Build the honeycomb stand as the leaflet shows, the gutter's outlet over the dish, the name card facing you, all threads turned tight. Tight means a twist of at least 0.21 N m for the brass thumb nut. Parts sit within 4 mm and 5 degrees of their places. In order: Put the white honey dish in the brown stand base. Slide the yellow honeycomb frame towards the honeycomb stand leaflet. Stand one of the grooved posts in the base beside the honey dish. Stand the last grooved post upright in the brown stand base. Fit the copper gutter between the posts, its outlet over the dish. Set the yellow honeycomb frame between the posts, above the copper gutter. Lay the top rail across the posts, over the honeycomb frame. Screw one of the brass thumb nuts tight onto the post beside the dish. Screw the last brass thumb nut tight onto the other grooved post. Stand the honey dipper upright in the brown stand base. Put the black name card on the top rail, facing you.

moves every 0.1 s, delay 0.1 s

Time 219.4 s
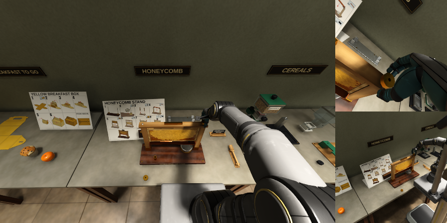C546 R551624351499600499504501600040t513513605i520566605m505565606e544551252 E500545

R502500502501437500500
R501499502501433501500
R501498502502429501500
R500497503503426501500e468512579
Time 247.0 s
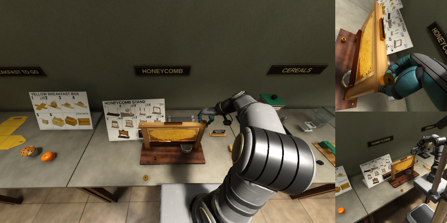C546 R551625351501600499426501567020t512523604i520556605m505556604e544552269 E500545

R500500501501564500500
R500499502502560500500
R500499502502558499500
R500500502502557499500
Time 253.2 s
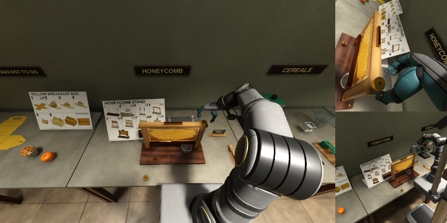C546 R551617351500600500416500554049t513509604i520571605m505570605e544552270 E500545

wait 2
R496499498501498500500
R490499494502496501500
R481497488504492501500
R471496482505489501500
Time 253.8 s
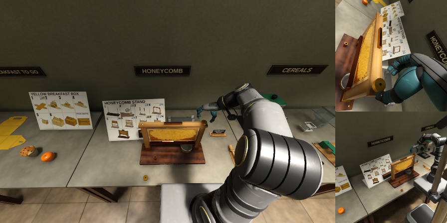C546 R550617351500600501415500552049t513509604i520571605m505570605e544552270 E500545

R461494476508485501500
R452493471509481502500e519500458
R446492467511479502500e522503457
R443492465511477502500
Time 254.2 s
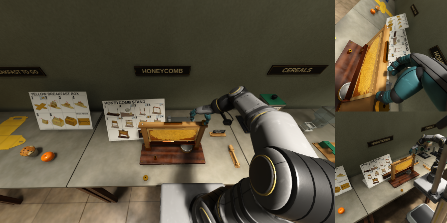C546 R539616345498600508408495539049t513509604i520571605m505570605e547551260 E500545

R443495465511477502500
R444499466509477502500
R446508468507478501500
R450518470504480500500
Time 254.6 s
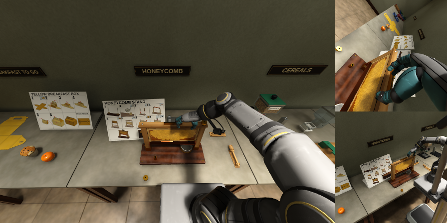C546 R521614334493598519402490515049t513509604i520571605m505570605e554553248 E500545

R453531473501481499500
R457542475498483498500
R460551477496484497500
R461556478495485496500
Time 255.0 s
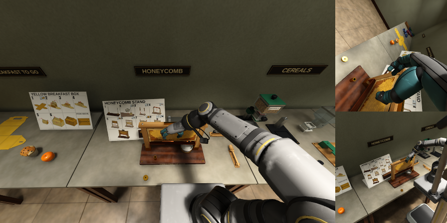C546 R505622325490597520401491493049t513509604i520571605m505570605e555553249 E500545

R462558479495485495500
R463559479495485495500
R463560479494485495500
R463560479494485495500
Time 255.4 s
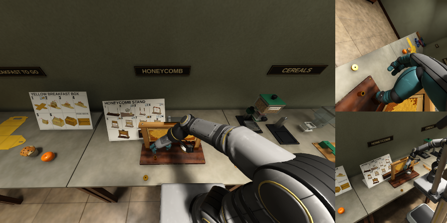C546 R494637319492599514402495479049t513509604i520571605m505570605e546551260 E500545

R463560479494486496500
R463560479494486496500
R465558481495487496500
R468556482495488496500
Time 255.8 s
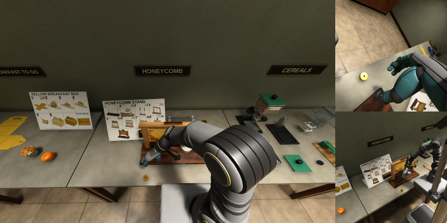C546 R481659311496600506407499462049t513509604i520571605m505570605e529554274 E500545

R474550485496490497500
R481542488497492498500
R488531492e474521515
R494522496499497500500
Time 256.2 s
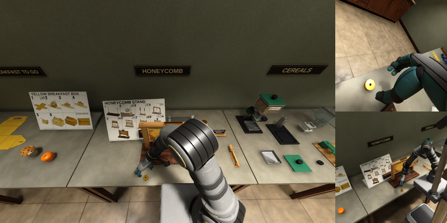C546 R472675306500600501413500451049t513509604i520571605m505570605e514562284 E500545

hold
hold
hold
hold
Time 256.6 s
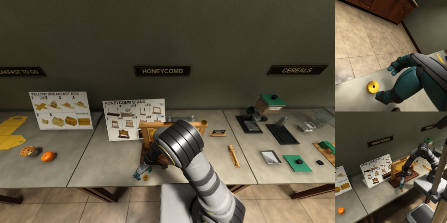C546 R470681305500600500414500449049t513509604i520571605m505570605e510566287 E500545

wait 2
R501505500
R500512500
R500522500
R500529500
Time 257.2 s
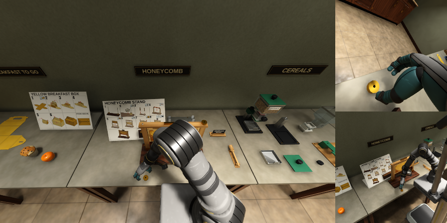C546 R470682305500600500414500449049t513509604i520571605m505570605e509567288 E500545

R501531500
R501529500t500504500i500497500m500497500
R501523501t500506500i500494500m500495500
R501517500m500495500
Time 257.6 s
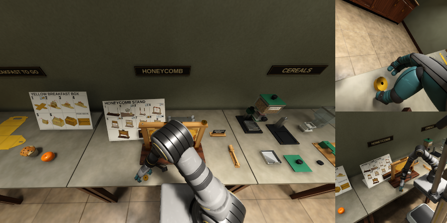C546 R470691305500600500414500449048t513509604i520570605m505570605e505573292 E500545

Rt500504500i500495500m500495499
R501504500t500508499i500496500m500496499
Rt500501500i500498500m500498500
Rt500506500i500497500m500497500
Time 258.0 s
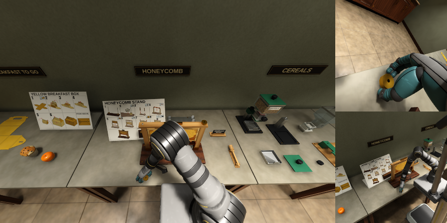C546 R470696305500600500414500449037t513515604i520564605m505564605e504576295 E500545

Rt501516497i499491499m500491498
Rt500503500i500496500m500496500
Rt499502501m500496501
Rt500509498i500495499m500496499
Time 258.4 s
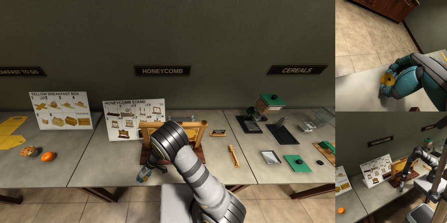C546 R470696305500600500414500449023t513523604i520559605m505559604e504576295 E500545

Rt502525491i499489497m500490496
Rt504534484i498484495m500485493
Rt504530486
Rt503529486i498483495m499483493
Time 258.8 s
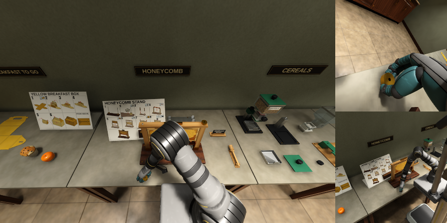C546 R470696305500600500414500449021t513525604i520558605m505559605e504576295 E500545

Rt503528488i498484496m499484494
Rt502525489i498486496m499485494
Rt502523491i498488496m500487495
Rt501519493i498490497m500489496
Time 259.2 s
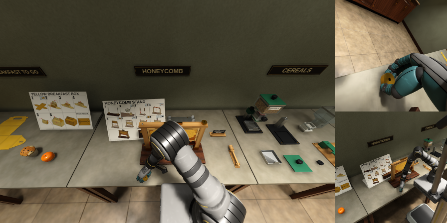C546 R470696305500600500414500449020t514525604i521557605m504558605e504576295 E500545

Rt501515495i498492498m501492497
R501497500t501513496i498493499
R501493501m500493498
R501487501m500492498
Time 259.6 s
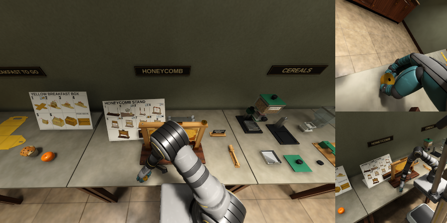C546 R470696305500600500414500449021t513524604i520558605m505558605e504576295 E500545

R501480501t501515496i499492498
R502472502501499501500
R504464505502499502500e515476481
R508457509504497503500
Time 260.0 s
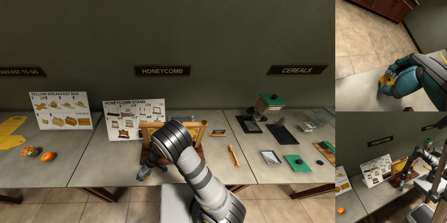C546 R470691305500600500414500449022t513524604i520557605m505558605e506572292 E500545

R511452513505496504500
R515447517507494506500t500514496i499494498m500493497
R517444522509493507500t500513496
R519443525510492509500
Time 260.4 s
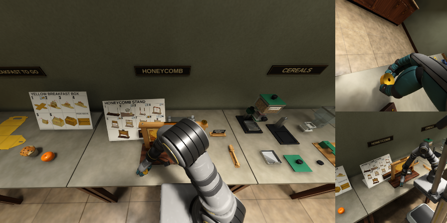C546 R472676308496600505416499446022t513524604i520557605m505558605e513563286 E500545

R520445525511492509500t501515495i499493498
R519451523510492508500t501517494i499492498m500491497
R516458520508493506500t502518494
R512467515506495505500t502519494i499491498m500490497
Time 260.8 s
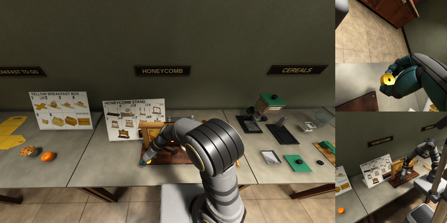C546 R478659316485598516421498439021t513524604i520557605m505558605e525556279 E500545

R509477511504497504500t502519493
R506486507m499490496
R503493504501499501500t501518494
Rt501517494
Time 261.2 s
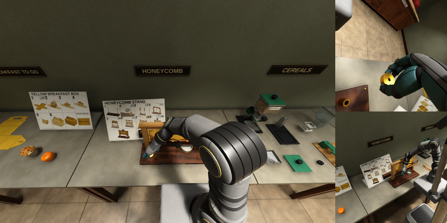C546 R481650320480596520424498435021t514524604i520557605m506558605e530554275 E500545

Rt501516495m500491497
Ri498492498
hold
Rt501516495m500492497 B500501500
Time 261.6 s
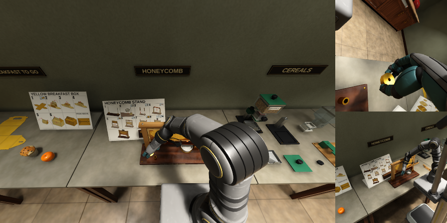C546 R481650321480596521424498435021t514524604i520557605m505558605e530554275 E500545

B500509501
B500524502
B500540503
B500550503
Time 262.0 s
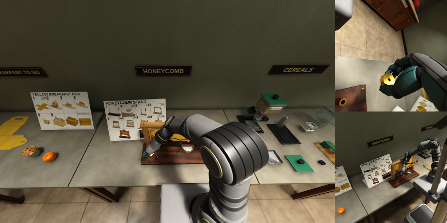C546 R480650321479596521424498435021t514524604i520557605m505558605e528554275 E500545

B500553504
B500549504
B500538503
B500522501
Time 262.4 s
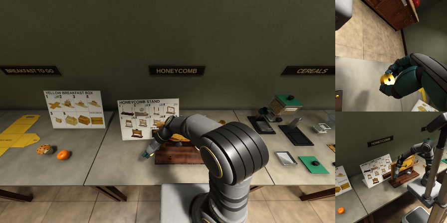C546 R481650321480596521424498435021t514524604i520557605m505558605e531554275 E500545

hold
R504499500
hold
hold
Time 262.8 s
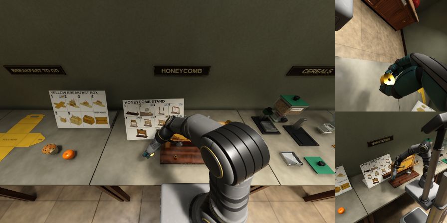C546 R481650321480596521424498435021t514524604i520557605m505558605e530554275 E500545

hold
hold
hold
R502495503500499500500
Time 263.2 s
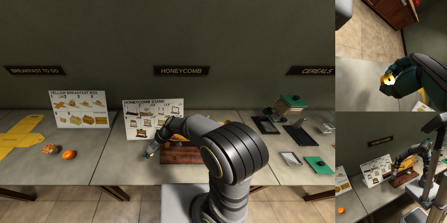C546 R481650321480596521424498435021t514524604i520557605m505558605e530554275 E500545

R504489505499498499500
R507479510498497498500
R510470515497496497500t500516495i500493498
R514459521496494495500
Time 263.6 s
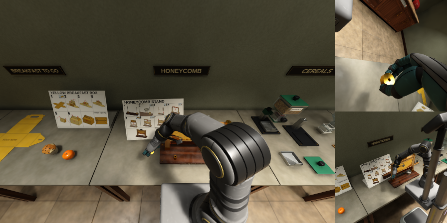C546 R482646322480596519426498433021t514524604i520557605m505558605e531554275 E500545

R517451526495493494500
R519446530494492493500
R521446533494491493500
R524451537493489492500
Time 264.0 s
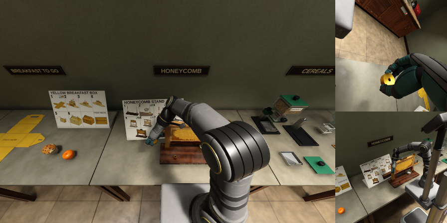C546 R487631330485598513431499428021t513524604i521557605m505558605e531554276 E500545

R527459541492488491500
R528472542492487490500
R527484541492487490500
R523495536493489492500
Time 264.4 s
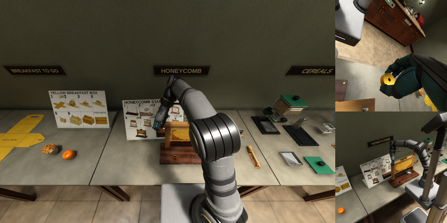C546 R495619342494600503441499419021t513524604i521557605m505558605e527558286 E500545

R519502530494491494500
R513506520496494496500
R508508512
hold
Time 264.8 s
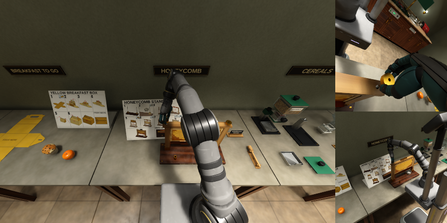C546 R501619351500600497449497414021t513524604i521557605m505558605e523567299 E500545

hold
hold
hold
R501502500
R501504500501499500500
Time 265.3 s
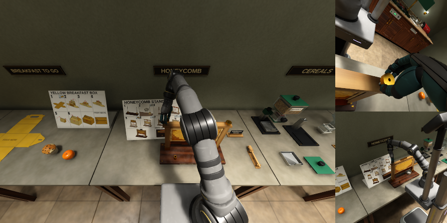C546 R501620351501600496449497414021t513524604i521557605m505558605e523569301 E500545

R502506500
R501507500501499501500t502517494i498493498m500491496
R501507500501500501500
R501506500501502501500e497500498
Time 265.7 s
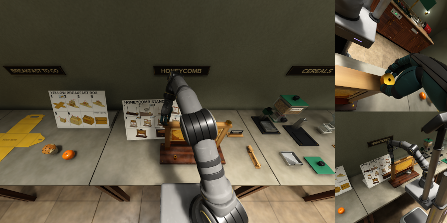C546 R501622352501600497450498413021t513524604i520557605m505558605e523569300 E500545

R501503500500508500500t502519494i499491498m500490497e498497496
R501501500500516500500t501521492i499490497m500489496
R501500500500522500500i499489497m500488496
R502499499500526500500t501520493
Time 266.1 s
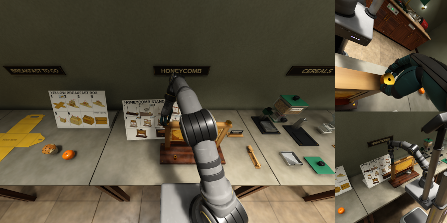C546 R501624351500600498442498419021t514524604i520558605m505558605e523568299 E500545

R501499499500527500500i498490498m499488496
R501499500500527500500
R501499500500527500500t502519494i498491498m499489496
R501499500500527500500t502518494i499492498m500490496
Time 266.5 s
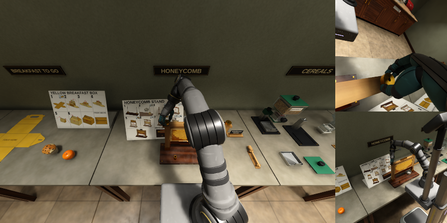C546 R501624351500600498421498438021t513524604i520557605m505558605e525564295 E500545

R501499500500527500500t502516495
R501499500500526500500i499493498m500491497
R501500500500519501500t501515495
Rm500492497
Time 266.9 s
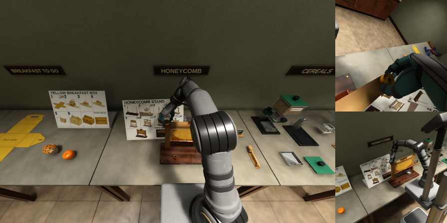C546 R501624351499600498407499463021t513524604i520557605m505558605e527560290 E500545

hold
R501499500500501500500
Rt502516495m500491497
hold
R501499500500501500500
R500499500501507499500
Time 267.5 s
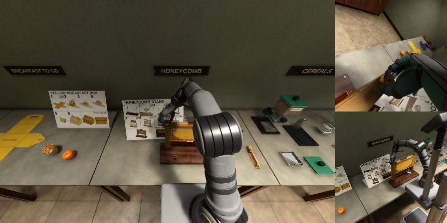C546 R502624351499600498405498469021t513524604i520557605m505558605e528559287 E500545

R498499500502516499500
R498499500502534498500
R498499500501551499500
R499499500501564499500
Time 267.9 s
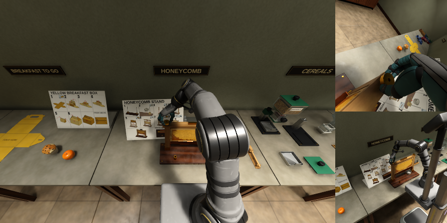C546 R501624351500600499401500483021t514523604i520557605m505558605e530557284 E500545

R500500500500570500500
R500500500500567500500
R500500500501562501500
R500499501501557501500
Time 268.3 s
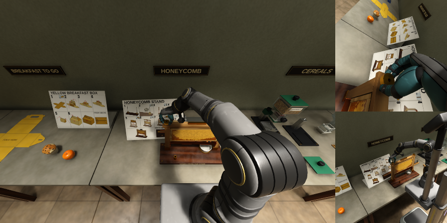C546 R501624351501600499414502551021t514523604i520557605m505558605e539552268 E500545

R500499501502553501500t501518494
R500499501502551501500
R500499501501552500500
R500499501501555500500
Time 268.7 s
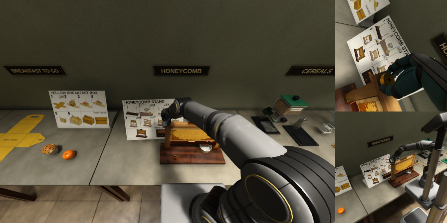C546 R501624351501600499458501591021t514524604i520557605m505558605e544551261 E500545

R500499502501559500500
R501499502502565500500t502518494i498492498m499490496
R501499502502569500500
R501499502502572499500m500489496
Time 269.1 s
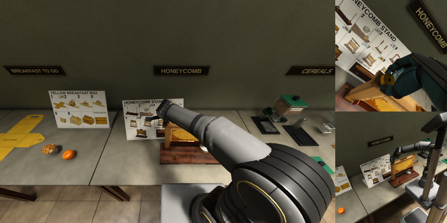C546 R501624351500600498517502599021t513524604i520557605m505558605e539551263 E500545

R502499502501574499500t502519493i499491498
R502499501501574499500t502520493
R502499501501574500500
R502499500500574500500t502519493i499493498m499491496
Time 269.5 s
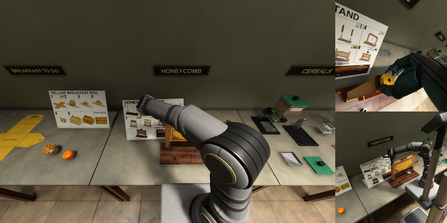C546 R501624351500600500582500558021t513523604i520557605m506557605e530554276 E500545

R502499500500573500500t501514496i499495499m499493498
R502499500499573500500t500505499i500498500m500498499
R502499500499566499500t500499500i500501500m501500500
R501499500499529499500t500499500i500501500m501501500
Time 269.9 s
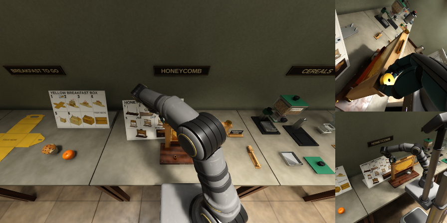C546 R501624351499600500598501482022t513523604i520557605m505558605e520563290 E500545

R501499500500485500500t500499500i500502500m500502500
R500499499500449500500t501499500i500503500m500503500
R501499499500432500500t500494500i500506500m500506500
R501499499500426500500t500492500i500506500
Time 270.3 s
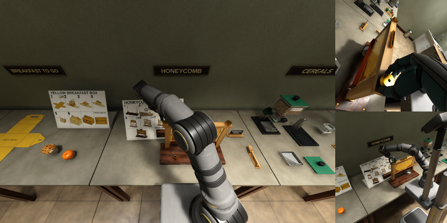C546 R501624351500600500596500474026t513520604i521559605m506560605e519564292 E500545

R501499500500425500500t499492500
R501499499500424500500t499497500
R501499499500424500500
R501500499500424500500
